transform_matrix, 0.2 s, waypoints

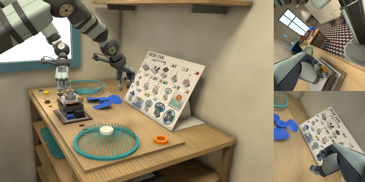R 621 -95 164, 0 0 -100, 96 29 0, 17, tips 12 19 104, 13 60 106, 5 37 62, -9 34 55. L 407 109 110, -2 0 -100, 27 96 0, 10, tips 13 -24 105, 12 -56 105, 6 -38 53, -8 -36 47. Base. Camera 124 -1003 469, 50 81 -30, 86 -51 4
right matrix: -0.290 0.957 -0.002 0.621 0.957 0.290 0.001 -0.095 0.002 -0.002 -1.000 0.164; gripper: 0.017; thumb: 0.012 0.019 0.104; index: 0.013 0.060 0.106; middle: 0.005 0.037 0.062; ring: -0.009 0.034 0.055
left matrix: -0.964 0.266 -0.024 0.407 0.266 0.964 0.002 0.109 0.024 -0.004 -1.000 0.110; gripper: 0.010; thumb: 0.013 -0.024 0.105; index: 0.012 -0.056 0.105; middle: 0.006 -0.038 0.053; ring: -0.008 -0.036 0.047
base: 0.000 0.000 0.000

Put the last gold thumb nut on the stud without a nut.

right matrix: -0.290 0.957 -0.002 0.621 0.957 0.290 0.001 -0.095 0.001 -0.002 -1.000 0.164; thumb: 0.012 0.019 0.105; index: 0.012 0.060 0.105; ring: -0.008 0.033 0.055
left matrix: -0.964 0.266 -0.031 0.407 0.265 0.964 0.008 0.108 0.032 -0.001 -0.999 0.106; gripper: 0.000; thumb: 0.013 -0.032 0.102; index: 0.014 -0.048 0.103
